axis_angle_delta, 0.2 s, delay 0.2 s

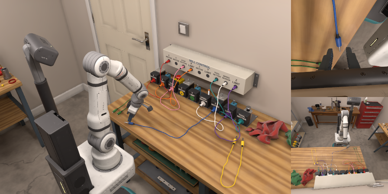R 333 92 57, -16 34 -93, -92 -40 1, 30. Base. Camera -434 -910 1110, 54 60 -59, 69 -71 -9

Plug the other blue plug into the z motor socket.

position: 0.1 0.1 -1.8; rotation: 0.02 0.01 1.00 1.1
base: 0.0 0.0 0.0
